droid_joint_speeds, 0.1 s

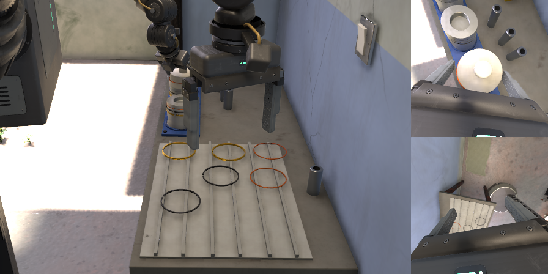R joints 149 51 -137 120 -77 30 -137, 418 -402 410, 0 0 -100, -97 -26 0, 110. L joints 91 67 -121 107 -57 -43 -6, 487 565 131, 38 43 -82, 75 -67 0, 106. Torso joints 830. Base. Camera 270 -943 700, 17 86 -47, 98 -19 2

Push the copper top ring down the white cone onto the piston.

[0.00, 0.00, 0.00, 0.00, 0.00, 0.00, 0.00, 0.00, 0.12, 0.02, 0.07, -0.09, -0.16, 0.33, -0.06, 0.03, 0.000, 0.000, 0.000, 0.00]
